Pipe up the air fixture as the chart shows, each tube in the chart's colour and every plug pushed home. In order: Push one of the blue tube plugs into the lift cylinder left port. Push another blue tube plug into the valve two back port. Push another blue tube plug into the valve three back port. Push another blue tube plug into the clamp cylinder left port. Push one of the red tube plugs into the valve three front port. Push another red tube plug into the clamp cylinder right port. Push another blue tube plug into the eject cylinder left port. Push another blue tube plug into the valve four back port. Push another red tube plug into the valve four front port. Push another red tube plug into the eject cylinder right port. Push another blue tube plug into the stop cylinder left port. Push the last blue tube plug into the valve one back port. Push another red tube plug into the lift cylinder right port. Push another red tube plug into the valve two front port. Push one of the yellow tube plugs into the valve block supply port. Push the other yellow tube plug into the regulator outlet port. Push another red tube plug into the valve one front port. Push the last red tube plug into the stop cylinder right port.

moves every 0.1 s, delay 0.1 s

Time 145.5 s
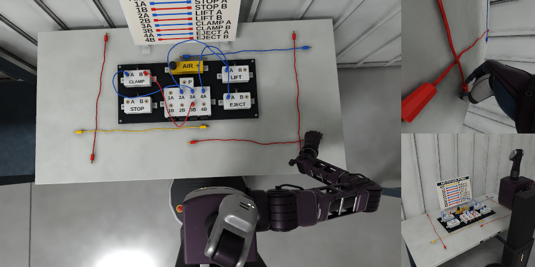C584 R621812277568573507489500599009t513524604i513554606m506536562r491534555l482533550e618720227

Rt500504500i501494500
Rt500504500i501494500
Rt500504500
Rt500505498i501493497
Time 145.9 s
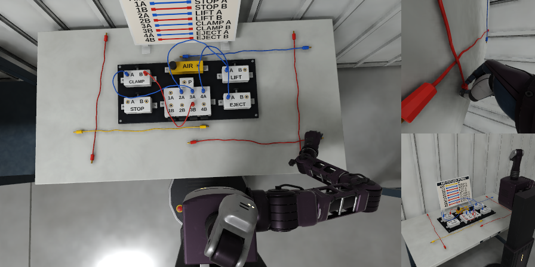C584 R621812277568573507489500599004t513527605i513551606m506536562r491534555l482533550e618720227

Rt501511496i502488495m500500498r500500498l500500498
Rt501509497i502490496m500500497
Rt501507498i501493498r500500498
Rm500500497r500500498l501500498
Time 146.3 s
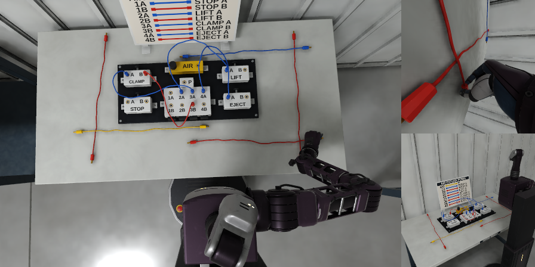C584 R621812277568573507489500599003t513527604i514549605m506536559r491534553l482533548e618720227

Rr500500498
Rm500500497r500500498l500500498
hold
R498494501t501510497i502490497m500500497r500500498l500500498
R495485501t501511496i502489496r500500498
